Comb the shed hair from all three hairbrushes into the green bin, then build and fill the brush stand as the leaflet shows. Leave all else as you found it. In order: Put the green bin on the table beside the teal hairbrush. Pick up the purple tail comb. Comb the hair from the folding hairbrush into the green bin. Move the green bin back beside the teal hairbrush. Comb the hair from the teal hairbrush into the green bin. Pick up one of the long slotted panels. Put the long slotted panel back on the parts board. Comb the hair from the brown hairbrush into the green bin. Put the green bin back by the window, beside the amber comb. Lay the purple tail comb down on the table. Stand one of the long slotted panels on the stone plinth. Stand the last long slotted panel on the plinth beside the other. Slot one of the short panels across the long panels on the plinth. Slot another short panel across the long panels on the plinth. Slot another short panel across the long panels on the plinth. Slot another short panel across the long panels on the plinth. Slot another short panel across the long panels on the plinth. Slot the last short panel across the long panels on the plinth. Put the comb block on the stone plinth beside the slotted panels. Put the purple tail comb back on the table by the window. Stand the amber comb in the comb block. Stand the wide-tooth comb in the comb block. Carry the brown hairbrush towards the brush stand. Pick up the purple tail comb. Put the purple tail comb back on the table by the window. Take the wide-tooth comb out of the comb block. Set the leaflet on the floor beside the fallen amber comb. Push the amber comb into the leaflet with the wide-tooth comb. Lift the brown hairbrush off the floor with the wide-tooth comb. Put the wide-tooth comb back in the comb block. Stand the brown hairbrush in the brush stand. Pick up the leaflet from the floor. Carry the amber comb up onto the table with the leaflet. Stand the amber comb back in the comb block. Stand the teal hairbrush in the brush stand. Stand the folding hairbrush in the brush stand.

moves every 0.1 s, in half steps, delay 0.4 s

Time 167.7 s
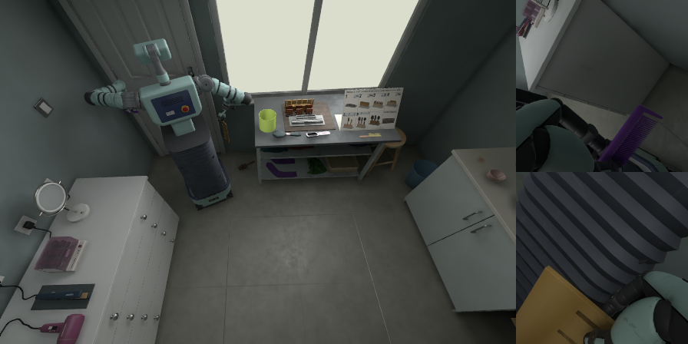C555 R409825611501598482418490443000t511534604i517545605m502545605e467749587 L231784604520597515499485599000t513469604i518459605m504458606e218713553

R501534498e503530510 L501534498e490540503
R501536498e502532511 L501536498e490542503
R501540498m503488493e501534513 L501542498e490546505
R501542498e501536513 L501544498e490548505
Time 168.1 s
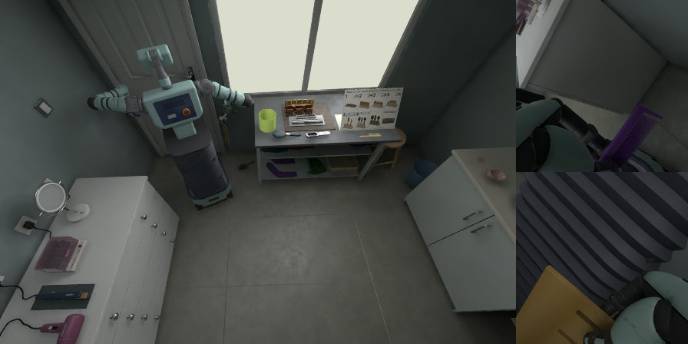C555 R409834611501598482418490443000t512534604i517545605m501545605e468755590 L232793603520597515499485599000t513469604i518459605m504458606e216722553

R501542498e501536515 L501544498e490550505
R500542500e501534515 L501542498e490548505
R501538498m502488494e500532515 L501538498498500499500e490544505
R501538498498500499500e501532513 L501538498e490546505
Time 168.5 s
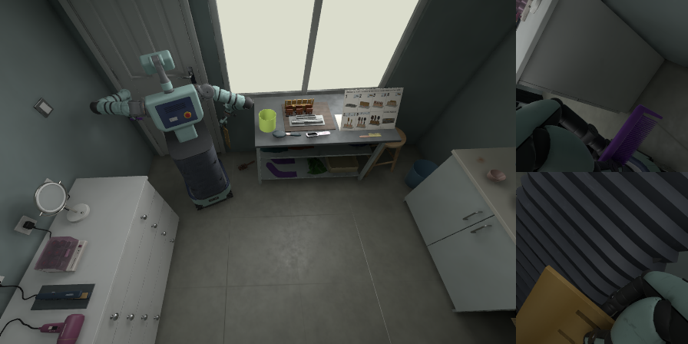C555 R409842611501598482418490443000t512534604i517545605m501545605e468762592 L232801603520597515499485599000t513469604i518459605m504458606e214731554

R501540498e499534514 L501540498e490546505
R500538500e499530514 L500536500e490542505
R501536498e499528513 L500536500e492542503
R501530498e500526511 L501532498e492538503
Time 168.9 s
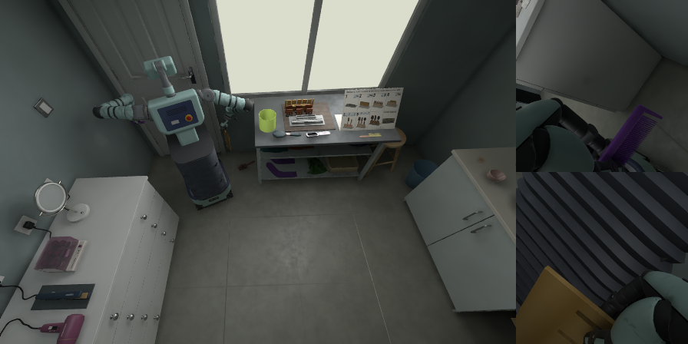C555 R409853611501598482418490443000t512534604i517545605m502545605e469769594 L232812604520597514499486599000t513469604i518459605m504458606e212742554

R501530498e499526513 L501530496e492536503
R500532500e500524515 L501530498e492536503
R500530500e499524514 L498530499e492536503
R501530498e499524513 L501530498e492536503
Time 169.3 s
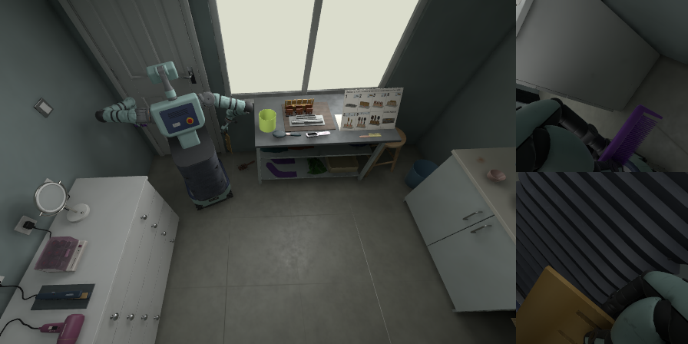C555 R409862611501598481418490443000t512534604i517545605m502546605e468776597 L232821604520597514499486599000t513469604i518459605m504458606e210751555

R501532498e499524513 L501530498e492536503
R501530498502500501500e499524514 L501530498e492536503
R500532500e498524516 L501530498e492536503
R498530499e497524518 L501530498503500499500e493536502
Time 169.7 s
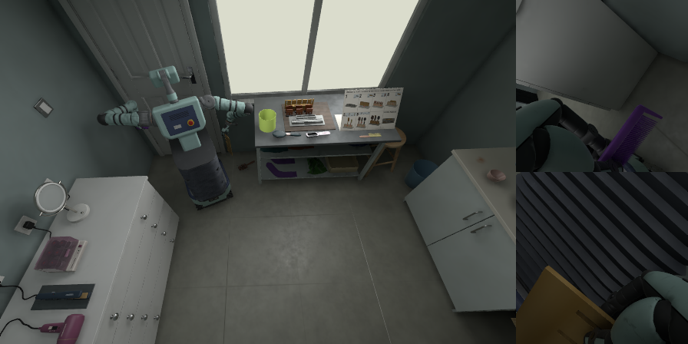C555 R409869611501598481418490443000t512534604i517545605m502546605e468781600 L232828604520597514499486599000t513469604i518459605m504458606e208758555

R500524500e497516518 L500522500e494530500
R500516500e498510516 L501514498e499522504
R500506500501500503500e498506510 Le497514501
R501500498e500502506 L500496496
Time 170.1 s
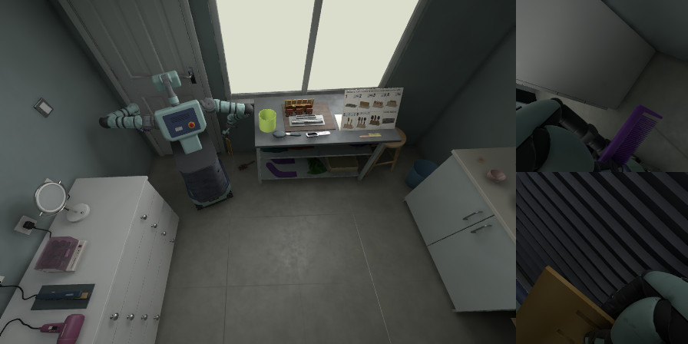C555 R409877611501598482418490443000t512534604i517545605m502546605e468786603 L232836603520597514499486599000t513469604i518459605m504458606e207766555

L501500496500500500500
hold
hold
hold
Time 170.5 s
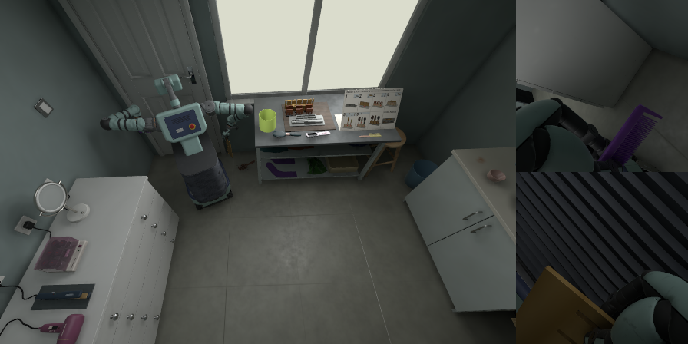C555 R409880611500598482418490443000t512534604i517545605m502546605e468788605 L232839604520597515499484599000t513469604i518459605m504458606e206769554

R501506503501500498500
R500514504
R501528509501500498500
R500540515501500496500
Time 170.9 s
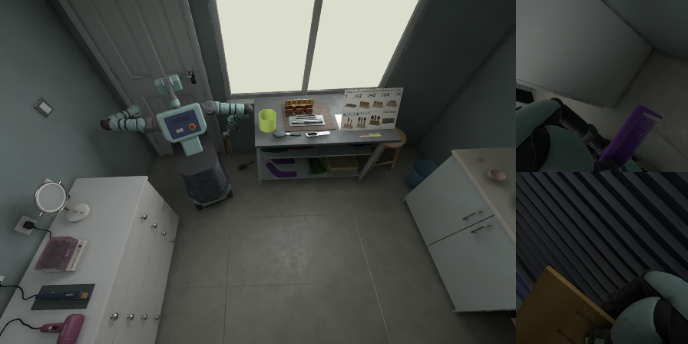C555 R409881611500598482418490443000t512534604i517545605m502546605e468788606 L232839604520597515499484599000t513469604i518459605m504458606e206769554

R501550520
R500554522503502497500
R498556521504502495500
R501556520504500495500
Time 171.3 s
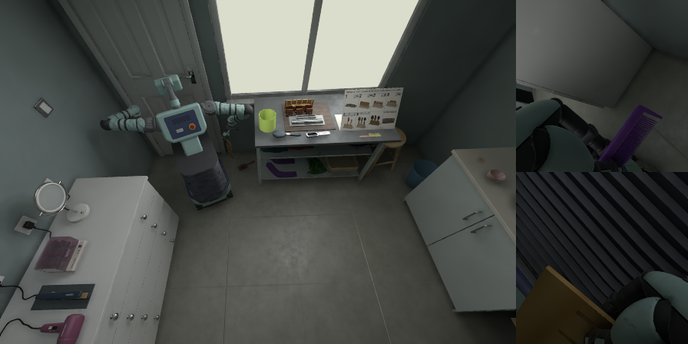C555 R409884612501599483418491443000t512534604i517545605m502546605e467792606 L232839603520597515499484599000t513469604i518459605m504458606e206770554

R501550520502500494500
R500542517502500494500
R500530511
R502518507
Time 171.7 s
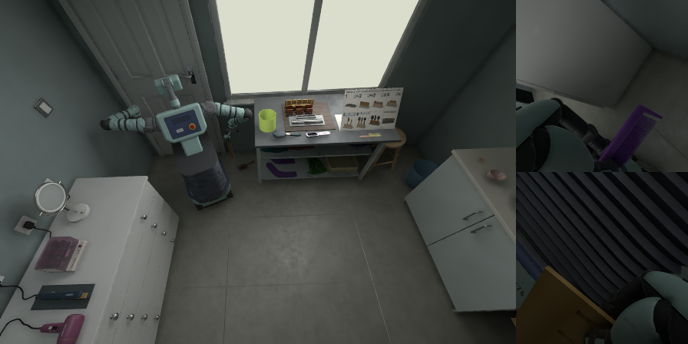C555 R409897617503599484418494444000t511534604i517545605m502546605e464803608 L232839603520597515499485599000t513469604i518459605m504458606e206770554

R501508503
hold
R500498500503500499500
hold
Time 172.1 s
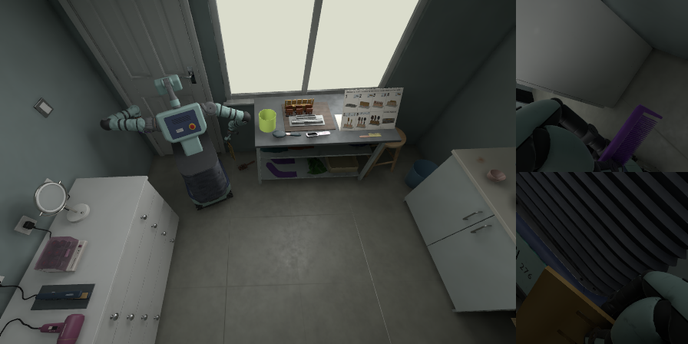C555 R409907621506599486418497443000t511534604i517545605m502546605e461812609 L232839604520597515499485599000t513469604i518459605m504458606e206770554

hold
B499500501
B491501509
B477502522
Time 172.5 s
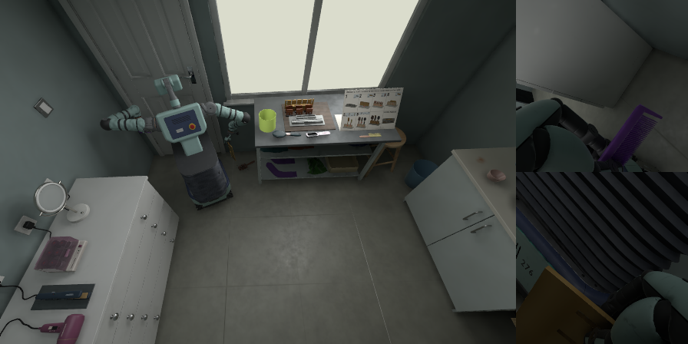C555 R409908622506599486418498443000t511534604i517545605m502546605e460813609 L232839603520597515499485599000t513469604i518459605m504458606e206770554

R500494494500500500500 B463503536
R501494494t504532482i499478488m502487493 B453504546
L500496496 B448505551
Rt504532481m501489494 B449504550
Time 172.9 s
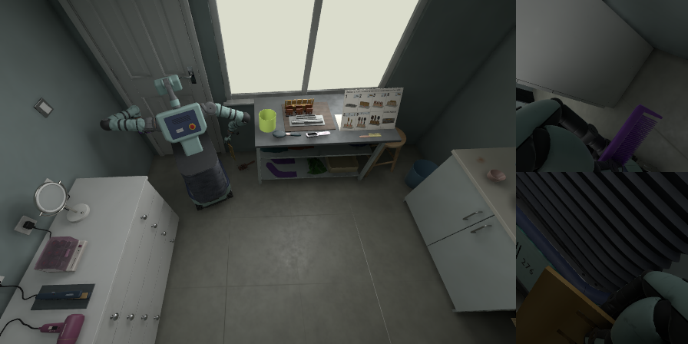C555 R409908621507599487418498443000t511534604i517545605m502546605e460813609 L232839603520597515498485599000t513469604i518459605m504458606e206770551

Rm497494497 B456503543
B468503532
Rt507532482i499480489m498490496 B484502517
Rt508530482m500486493
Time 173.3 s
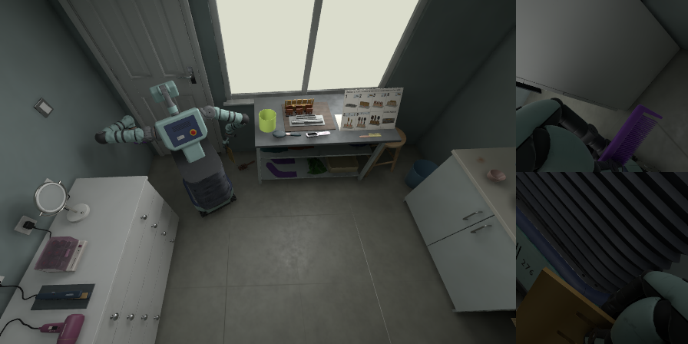C555 R405908609508599488426498432000t512534604i517545605m507546605e457813604 L232839566517597518485484598000t513469604i518459605m504458606e213769514

hold
hold
Rt509530482i499479488m497488494
hold
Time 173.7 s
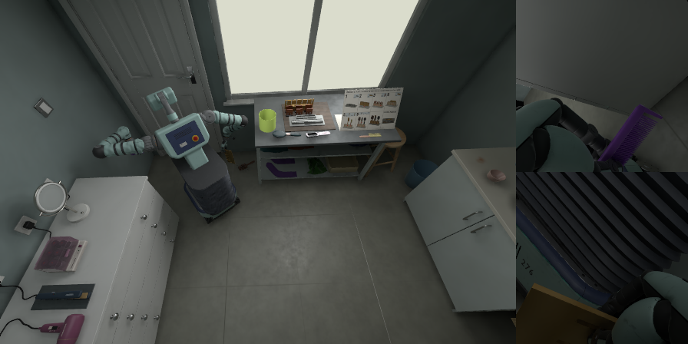C555 R403908600510599489433498425000t508535603i517544605m504549606e455813601 L235839540516597520475484596000t513469604i518459605m504458606e221770488

hold
Rt511530483i499481489m498485492
hold
Rt512530483m500484492
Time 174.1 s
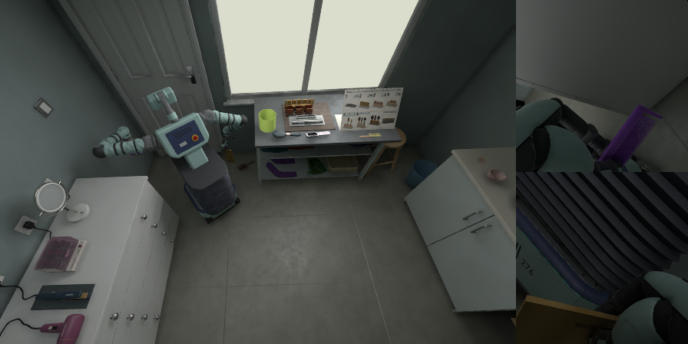C555 R402908601510599488433498425000t508536603i517544605m508549606e455813601 L235839541516597520475485596000t513469604i518459605m504458606e221770487

Ri499479488m502483491
R502500501500502500500
R505502503500504500500i499478488m501486492 Lm500505497
R508508506500508500500
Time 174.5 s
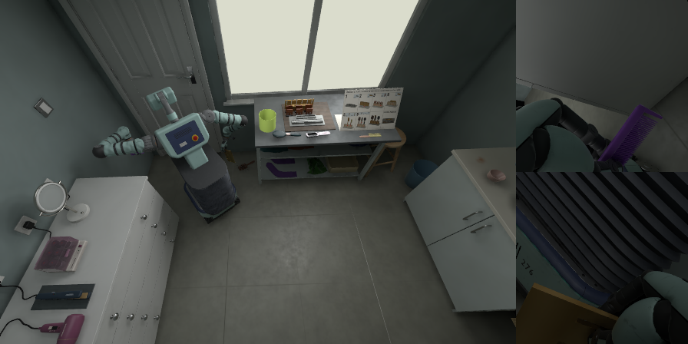C555 R402908601510599488433498425000t509536603i517545605m503549606e455813601 L235839541516597520475485596000t513469604i518459605m504458606e221770487

R510514510501514498500t508532481i500479489
R515518513501518498500
R517520514500520500500
R517520517501520498500
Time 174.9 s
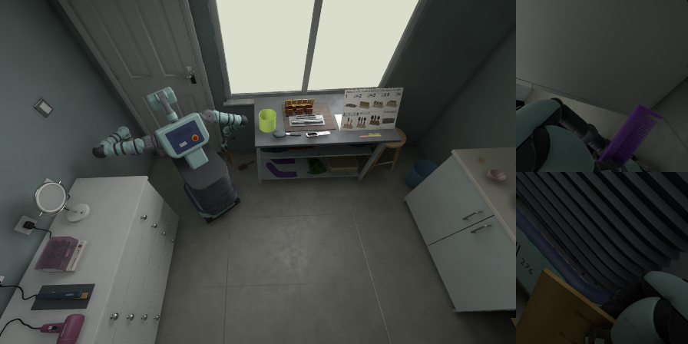C555 R403909601510599488432498427000t512534604i517545605m502545605e455813601 L235839541516597520475485596000t513469604i518459605m503458606e221770487

R517522517501522498500
R517522517501522498500t503532481i500477488m503492496
R517522514501520498500
R518522515501520498500t501532482m501495498
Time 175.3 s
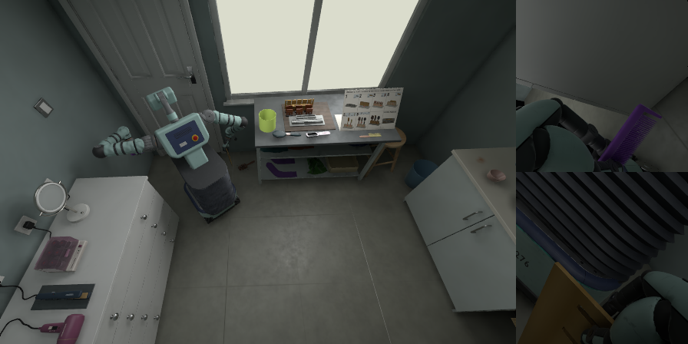C555 R406913604508599487423498436000t515534604i516546605m501542603e455815598 L235839541516597520475485596000t513469604i518459605m503459605e221770487

R517522517501522498500t498531482i499476487m498499500
R517522517501522498500
R517522514501520498500i499475486m499496498
R518520515501520498500t498530482m500493496
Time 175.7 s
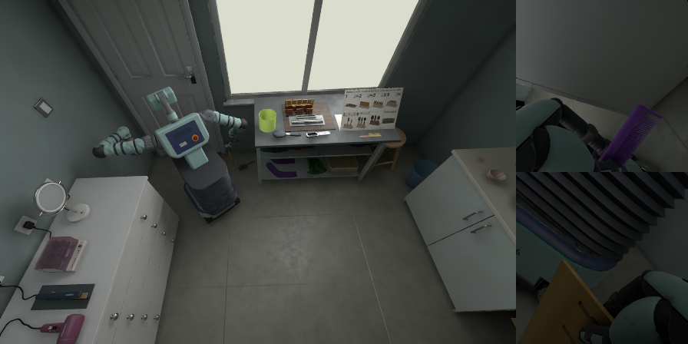C555 R409919608507599485414499449000t519535604i517546606m506542604e454819595 L235839541516597520475485596000t513469604i518459605m503459605e221770487

R517520517501520498500
R514520515501520498500
R514518512501518498500
R513512509501512498500m499494496
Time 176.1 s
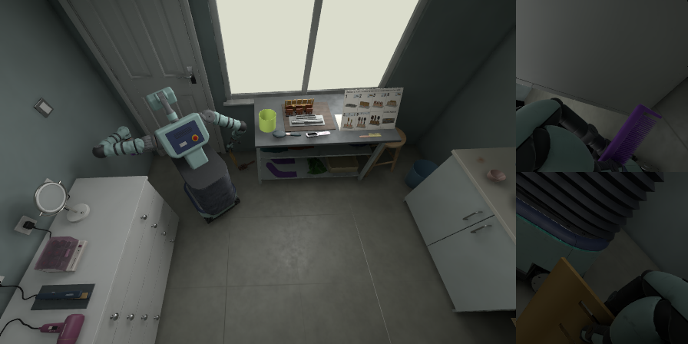C555 R413924611506599484407500464000t517536604i517547606m504544605e452823593 L235839541516597520475485596000t513469604i518459605m503459605e221770487

R508506506501508498500
R503502502t498529482
hold
Rt498529483m500492496
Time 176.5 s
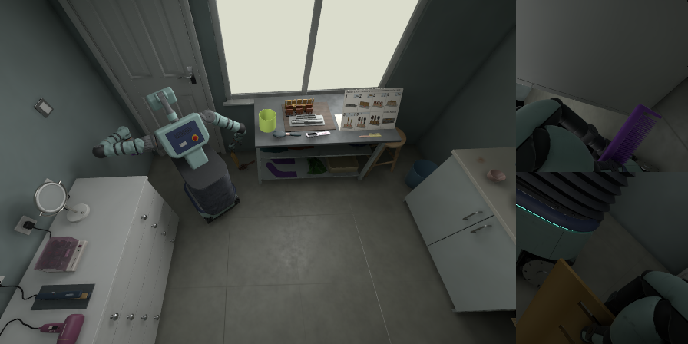C555 R417929615504599484402500478000t517536604i517547606m505544605e449827591 L235839541516597520475485596000t513469604i518459605m503459605e221770487

hold
hold
Rt498528485i499477488
Rt497525487i499480490m501493497
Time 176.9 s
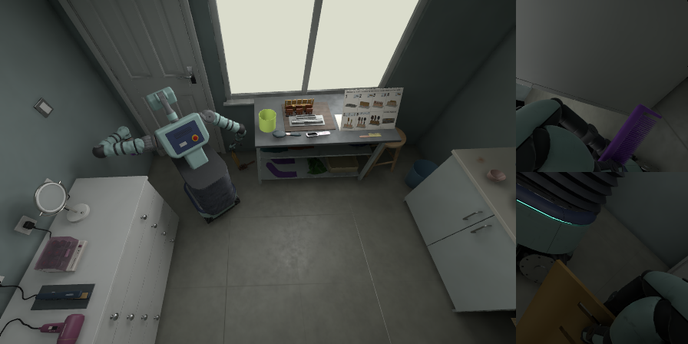C555 R418931616504599484402501481000t516536604i517547606m504545604e448828591 L235839541516597520475485596000t513469604i518459605m503459605e221770487

Rt496522489i499481491
Rt496521490i499482492m501494497
Rt497520490i499483492m500494497
Rt497520491i499485493
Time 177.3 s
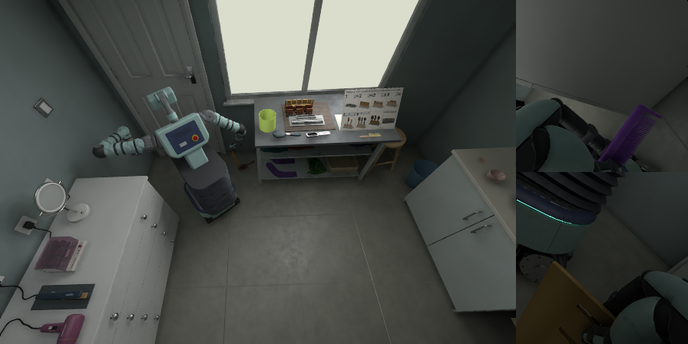C555 R418931616504599484402501481000t515535604i517547606m503545605e448828591 L235839541516597520475485596000t513469604i518459605m503459605e221770487

Rt499519492i500487494
Rt501519492i503489496
Rt502519492
hold
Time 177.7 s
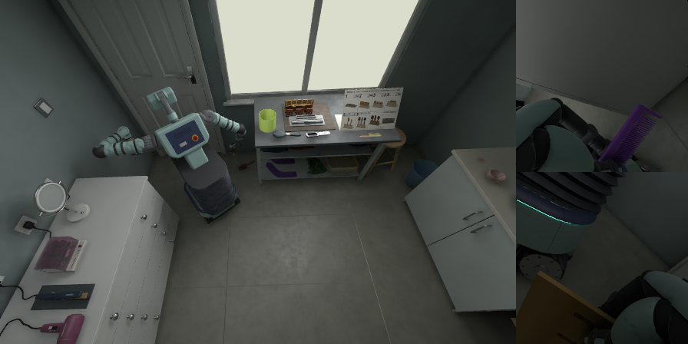C555 R418931616504599484402501481000t511534604i516545605m504547606e448828591 L235839541516597520475485596000t513469604i518459605m503459605e221770487

Rt503518492i499488494
hold
hold
Ri499490495
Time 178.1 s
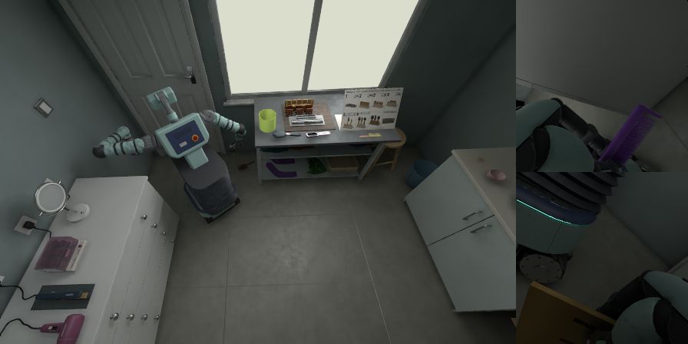C555 R418931616504599484402501481000t509534604i518545605m504548606e448828591 L235839541516597520475485596000t513469604i518459605m503459605e221770487

Rt505518493m500492496
hold
hold
hold
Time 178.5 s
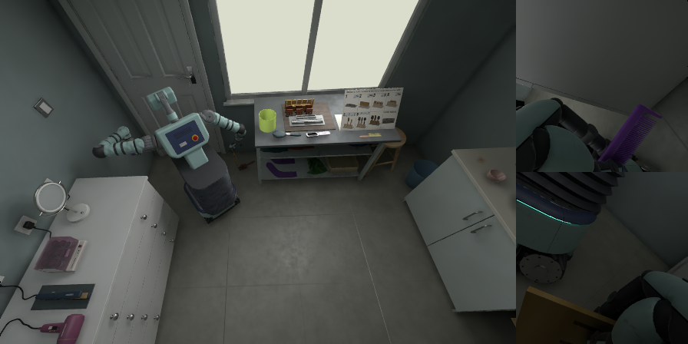C555 R418931616504599484402501481000t509533604i518544605m504548606e448828591 L235839541516597520475485596000t513469604i518459605m503459605e221770487

hold
Lt501487495m501503498
Rt506519493i499490496
hold
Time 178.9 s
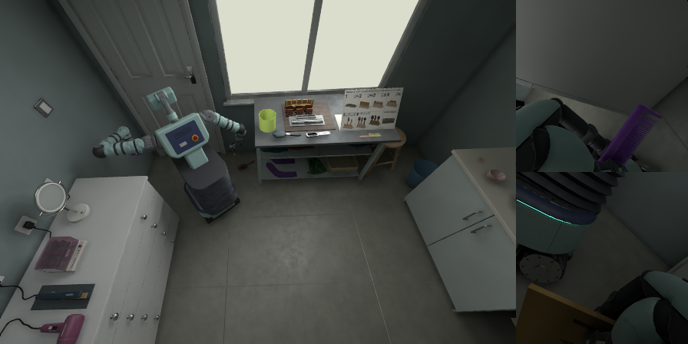C555 R418931616504599484402501481000t509533604i518544605m504547606e448828591 L235839541516597520475485596000t513469604i518459605m503459605e221770487

hold
Lm500505497
hold
hold
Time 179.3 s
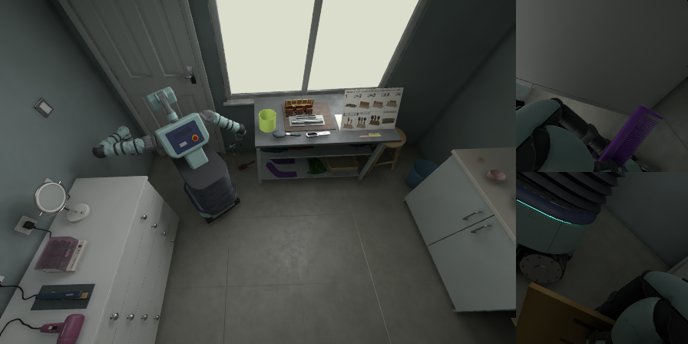C555 R418931616504599484402501481000t510534604i517545605m504547606e448828591 L235839541516597520475485596000t513469604i518459605m504458605e221770487

hold
hold
hold
hold
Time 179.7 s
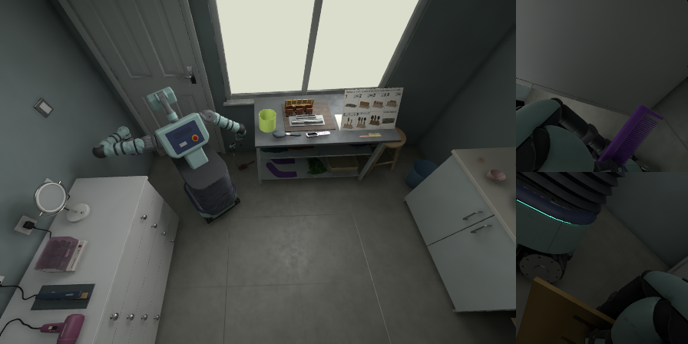C555 R418931616504599484402501481000t511534605i517546605m504547606e448828591 L235839541516597520475485596000t513469604i518459605m503458605e221770487

hold
Rt506518492i499488495m500492496
hold
hold
hold
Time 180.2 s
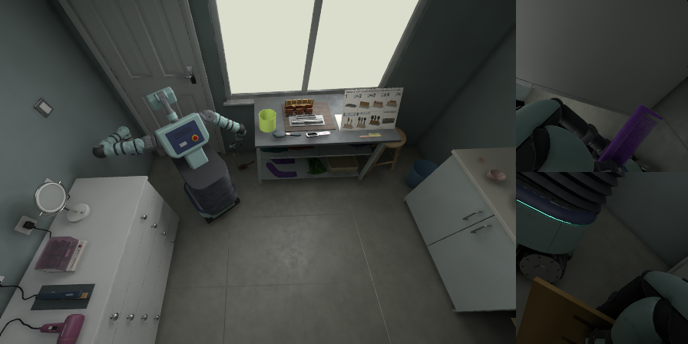C555 R418931616504599484402501481000t511534605i517546605m504547606e448828591 L235839541516597520475485596000t513469604i518459605m503458605e221770487

hold
hold
hold
hold
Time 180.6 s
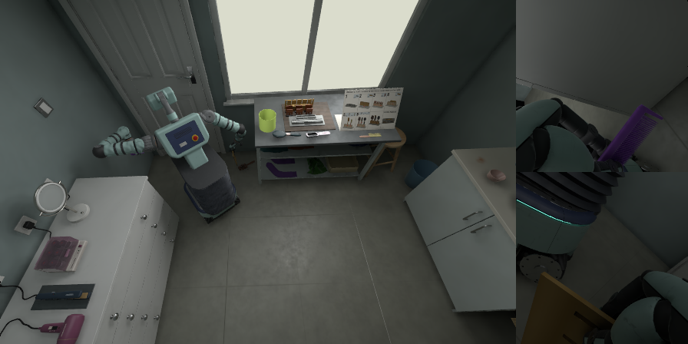C555 R418931616504599484402501481000t512534604i516546606m503546605e448828591 L235839541516597520475485596000t513469604i518459605m503458605e221770487

Lm500504498
hold
hold
Rt504519492m501495498
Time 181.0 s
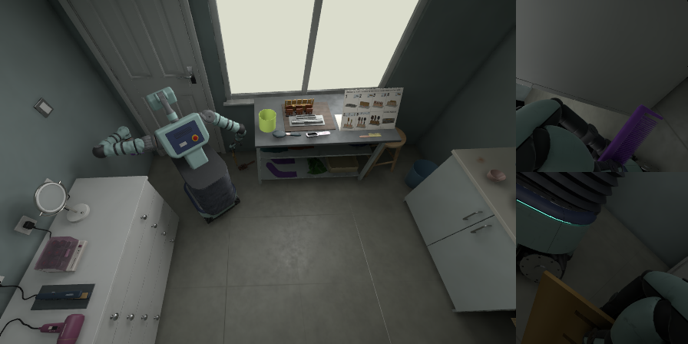C555 R418931616504599484402501481000t512534604i516546606m503545605e448828591 L235839541516597520475485596000t513469604i518459605m503458605e221770487

hold
hold
hold
hold
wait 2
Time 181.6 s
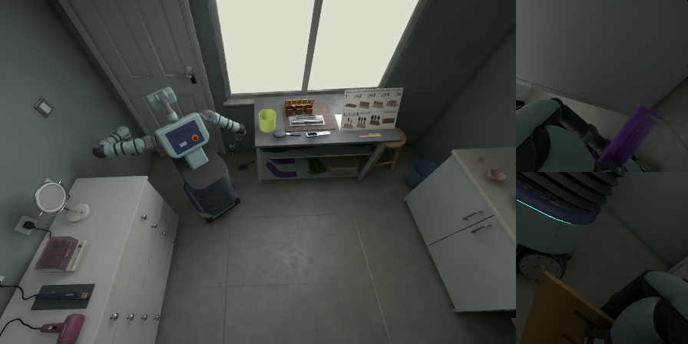C555 R418931616504599484402501481000t512534604i516546606m504546605e448828591 L235839541516597520475485596000t513469604i518459605m503458605e221770487

hold
hold
hold
hold
hold
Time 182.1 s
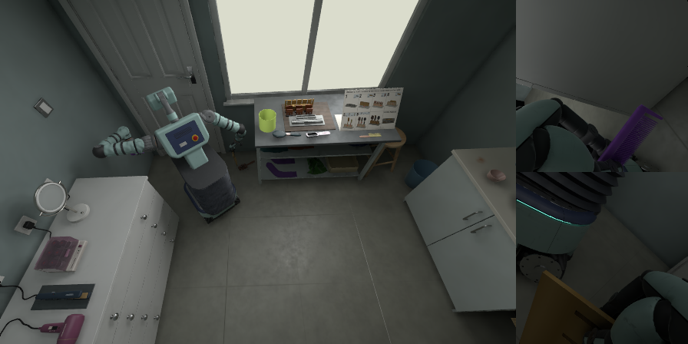C555 R418931616504599484402501481000t512534604i516546606m504546605e448828591 L235839541516597520475485596000t513469604i518459605m503458605e221770487

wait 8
Rt503518492
hold
R500498500500498500500
R500498500498496499500
R498500499497492498500 Lm501503499
R497502498497488498500
R497502498495484497500
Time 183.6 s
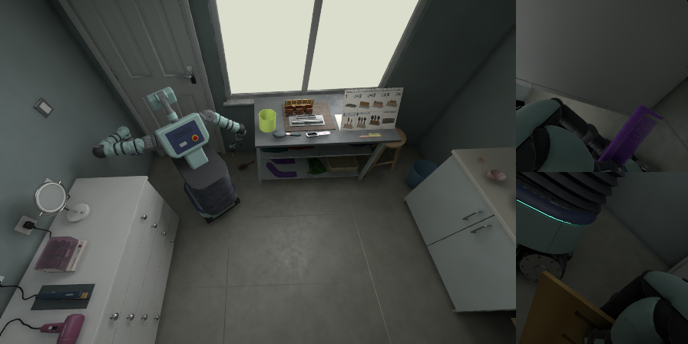C555 R418931616504599484402501481000t512534604i516546606m504546605e448828591 L235839541516597520475485596000t513469604i518459605m503458605e221770487

R498502499495484494500
R498502496495484494500
R497502498495484497500
R497502498495482497500
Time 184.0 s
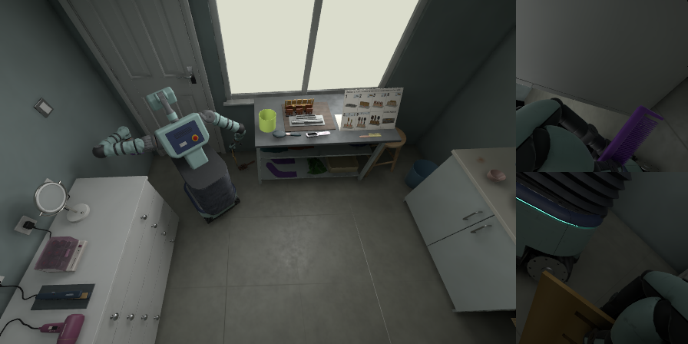C555 R417932615507598482403502474000t512534604i516546606m504546605e447828593 L235839541516597520475485596000t513469604i518459605m504457606e221770487

R497502498493482495500 Lt501488496m500505498
R498504499495484494500
R497504498495484494500
R497502498493484495500
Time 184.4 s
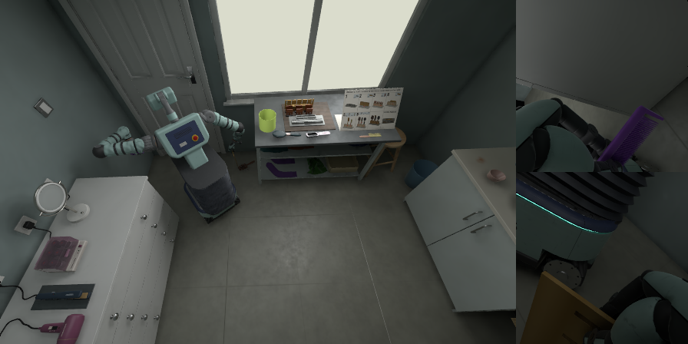C555 R417933615513597480408504462000t512534604i516546606m504546605e445829597 L235839541516597520475485596000t513469604i518459605m504457606e221770487

R497502498495486497500
R497500498497488498500
R498500499497490498500
R498498499498494496500
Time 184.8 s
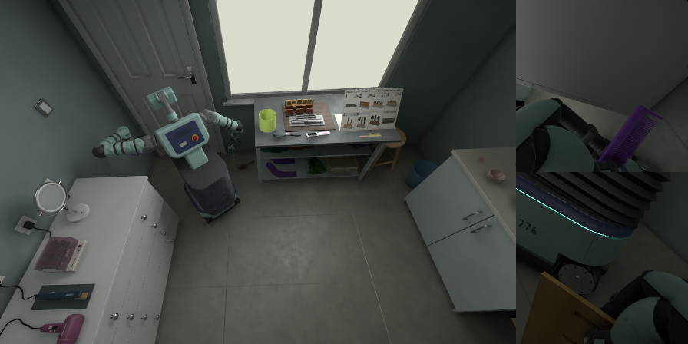C555 R416934614520595477414506450000t512534604i516546606m504546605e442831601 L235839541516597520475485596000t513469604i518459605m503458606e221770487

hold
hold
hold
hold
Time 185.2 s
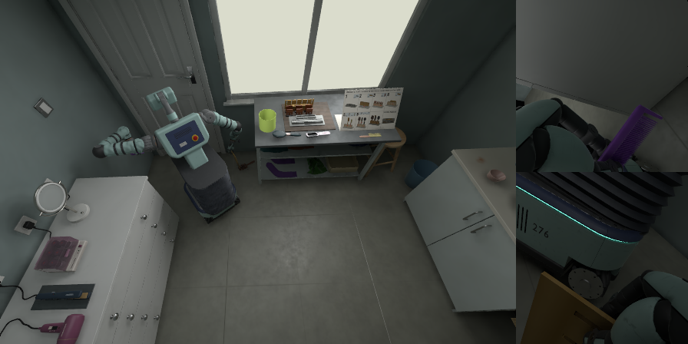C555 R416935614523594477418506443000t512534604i516546606m504546605e440832604 L235839541516597520475485596000t513469604i518459605m503458606e221770487

R501500498
R504504498497500500500
R505506496
R503506495498502499500
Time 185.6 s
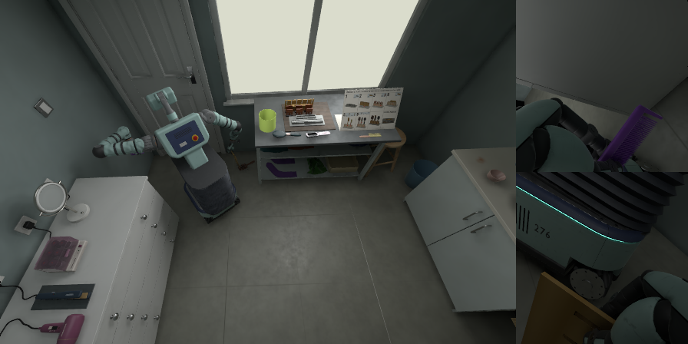C555 R416935614524594477419507442000t512534604i516546606m504546605e440832604 L235839541516597520475485596000t513469604i518459605m503458606e221770487

R501508496500502497500
R498508496
R498508496501500498500
R497508498502500497500
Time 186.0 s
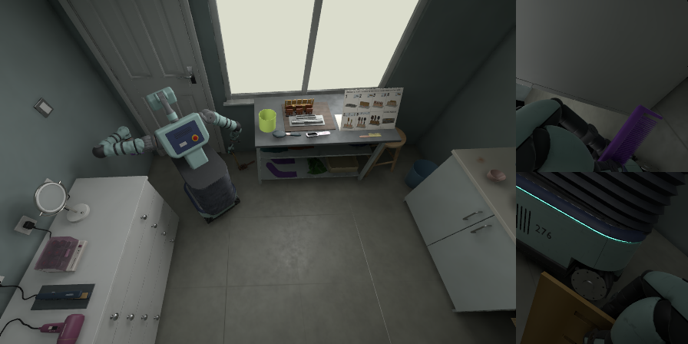C555 R416936613524594475418506443000t512534604i516546606m504546605e438833604 L235839541516597520475485596000t513469604i518459605m503458606e221770487

R498506499
R498506499501500498500
R497508498501500498500
R497508498501500498500
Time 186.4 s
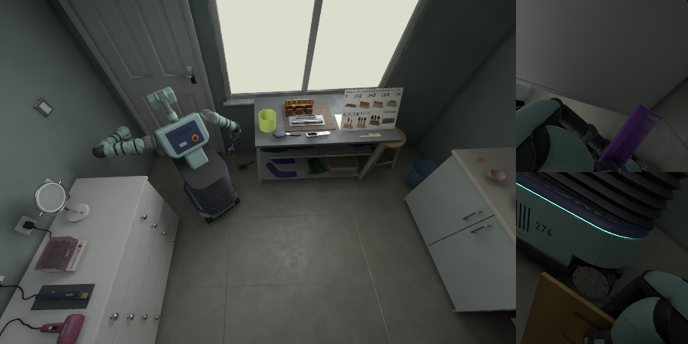C555 R416939612525593475418507443000t512534604i516546606m504546605e436835604 L235839541516597520475485596000t513469604i518459605m503458606e221770487

R498504496
R498502499501500498500
hold
hold
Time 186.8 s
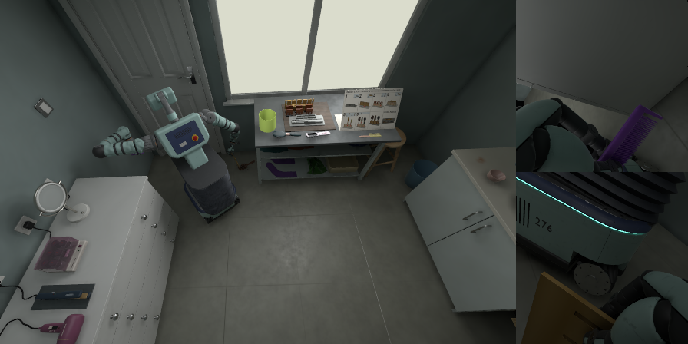C555 R416941612527593476418509443000t512534604i516546606m504546605e434837604 L235839541516597520475485596000t513469604i518459605m503458606e221770487

hold
R498498496501500498500
R493498495502500497500
R490500493503500495500
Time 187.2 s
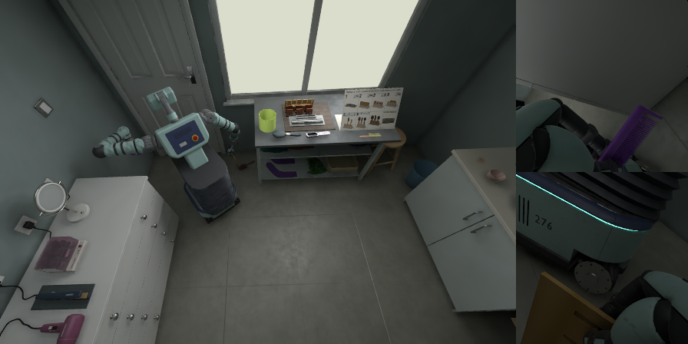C555 R415942612528593476418510443000t512534604i516546606m504546605e433838604 L235839541516597520475485596000t513469604i518459605m503458606e221770487

R489502492505500493500
R485504490506500492500
R485504490506500492500
R486504488506500492500
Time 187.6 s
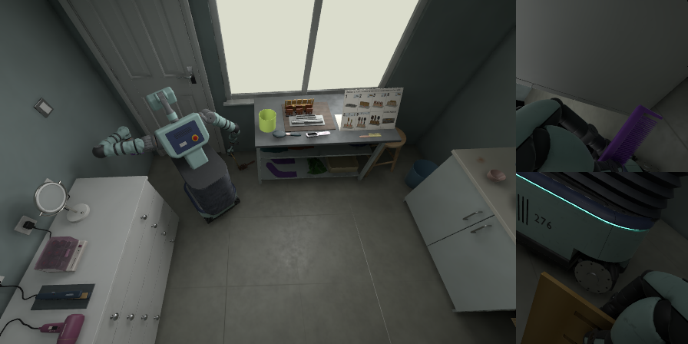C555 R414942612529593477418512443000t512534604i516546606m504546605e434837604 L235839541516597520475485596000t513469604i518459605m503458606e221770487

R486504488506500492500
R485504490506500492500
R485504490506500492500
R484506491507500490500
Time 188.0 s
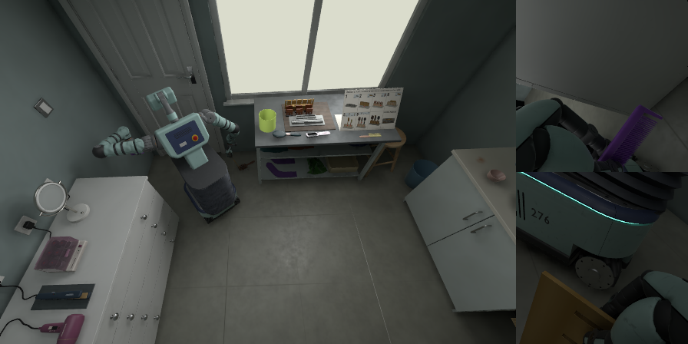C555 R411943610535592481419519444000t512534604i516546606m504546605e434837603 L234839541516597520475485596000t513469604i518459605m503458606e221770487

R485506490504500491500e489506509
R487506491504500491500
R487506491506500492500
R487506491506500492500
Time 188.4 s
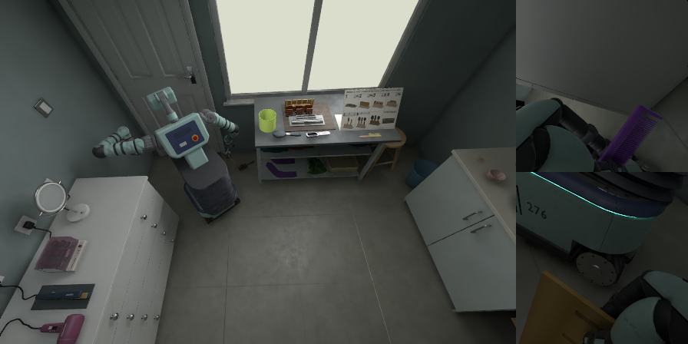C555 R408945607541590485421527445000t512534604i516546606m504546605e434838603 L234839541516597520475485596000t513469604i518459605m503458606e221770487

R489506492506500492500
R490504493506500492500
R493502495506500492500
R497500498506500492500
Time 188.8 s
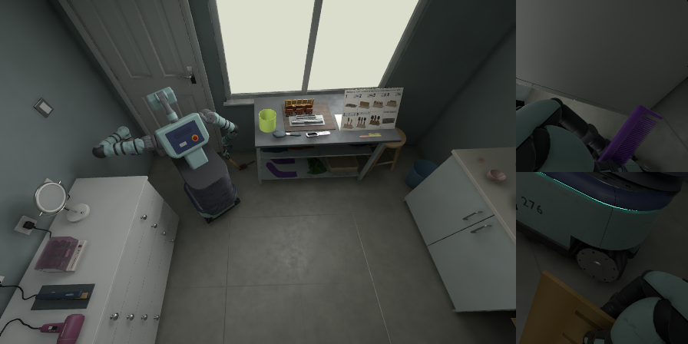C555 R405946606547587489423535446000t512534604i516546606m504546605e432839604 L234839541516597520475485596000t513469604i518459605m503458606e221770487

R498500499507500490500
R498500499507500490500
R498498499506500492500
R501498498506500492500
